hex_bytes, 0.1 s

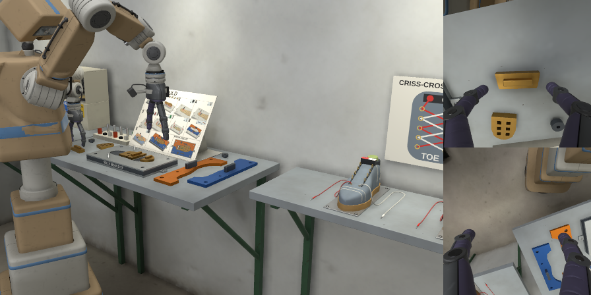R -197 338 1363, 0 100 0, -47 0 88, 126, tips 0 -74 146, 0 74 147. L -651 546 1994, 1 100 0, -70 0 72, 91, tips 0 54 146, 0 -53 146. Base. Camera 593, 0 28 96, 100 0 0

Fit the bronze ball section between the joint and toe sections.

8008008008008008000008008008008008008007FF80584F800800800480800800800800800800800800800
